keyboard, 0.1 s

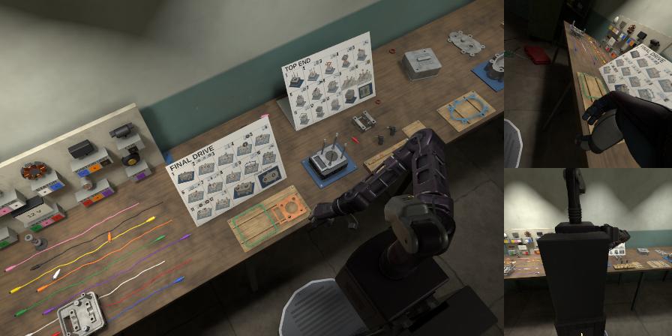R 183 1308 469, -2 99 -13, -99 0 13, 26, tips 13 20 105, 18 58 106, 3 59 105, -10 59 102, -23 61 92. Base. Camera 1407, -5 88 48, 100 5 0

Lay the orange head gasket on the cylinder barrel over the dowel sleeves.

> a13 f4 w9 i1 q4 x1
